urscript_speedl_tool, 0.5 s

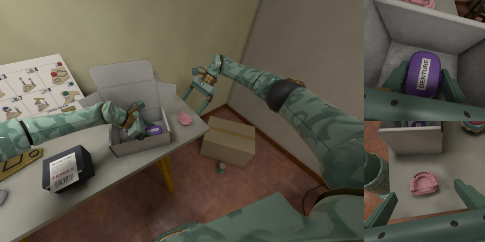R 46 436 476, -53 76 -36, -56 0 83, 106. L -126 497 365, 62 77 19, 29 0 -96, 60. Base. Camera 521, 0 76 65, 100 0 0

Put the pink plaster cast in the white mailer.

speedl(in_tool([0.001, 0.002, 0.000, 0.02, -0.01, 0.01]), a=5) # right
rq_move(9) # right
speedl(in_tool([-0.001, -0.001, 0.002, -0.02, 0.00, 0.01]), a=5) # left
rq_move(76) # left
set_base([0.000, 0.000, 0.000])
